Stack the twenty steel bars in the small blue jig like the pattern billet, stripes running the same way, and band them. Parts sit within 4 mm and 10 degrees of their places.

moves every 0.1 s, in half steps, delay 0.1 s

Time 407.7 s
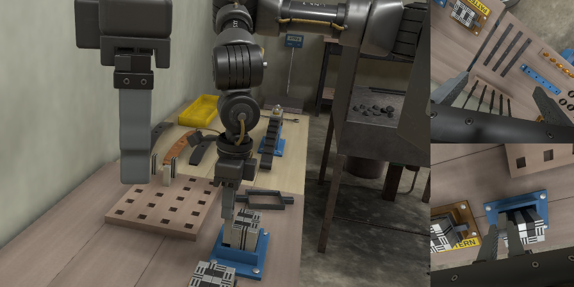C521 R514609428500600499522501598016e511514483 L486536333500600500517500401110e547462314

R500528500
R500518500
hold
hold
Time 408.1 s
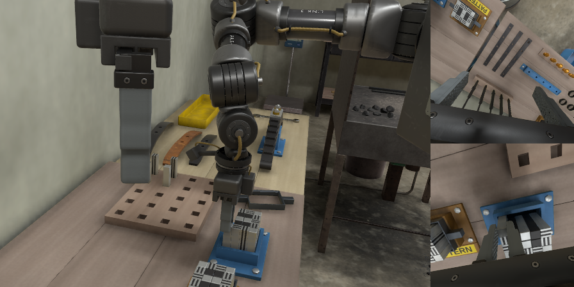C521 R514616428500600499522501598016e511519483 L486536333500600500517500401110e547462314

hold
R500500500500500500510
hold
hold
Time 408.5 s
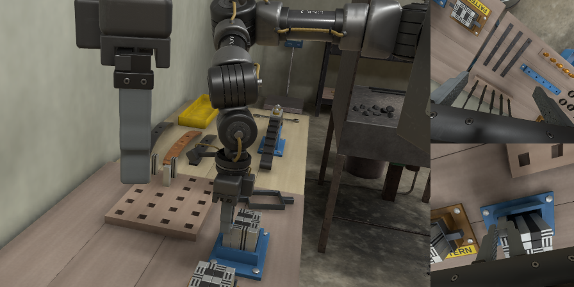C521 R514616428500600499522501598025e511519483 L486536333500600500517500401110e547462314

hold
R502490499
R500474500
R499468504
R496474509
